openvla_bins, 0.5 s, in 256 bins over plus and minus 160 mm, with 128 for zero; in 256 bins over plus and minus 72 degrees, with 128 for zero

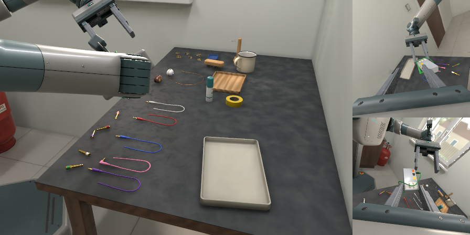R -152 -117 796, -27 -16 95, 80 -58 13, 52. L -164 -216 849, 55 72 -41, -81 57 -9, 76. Camera 532, 0 -86 -50

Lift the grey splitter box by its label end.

128 128 128 129 129 129 75 128 144 125 128 127 128 162
